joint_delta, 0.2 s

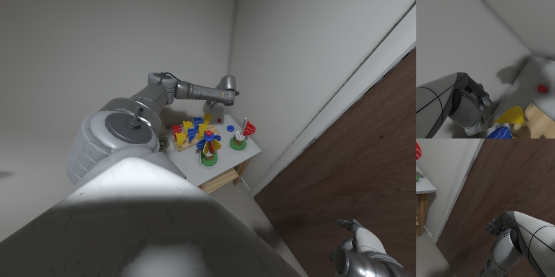R joints -11 14 -15 143 0 -94 18, 409 -263 1020, 0 0 -100, 100 0 0, 104, tips 9 -10 133, 25 112 135, 7 113 135, -11 113 131. L joints 47 57 -66 79 41 -92 93, 639 535 989, -33 13 -93, -45 -89 3, 18, tips 16 -34 134, 26 -68 135, 7 -68 135, -11 -43 71. Torso joints 914. Base. Head 43 54. Camera 108 53 1603, 43 40 -81, 69 -73 0

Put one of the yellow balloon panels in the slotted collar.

R499500500500500500500500 L490451476405492542520499t500500500i500500500m500501499r500500499 B500500500
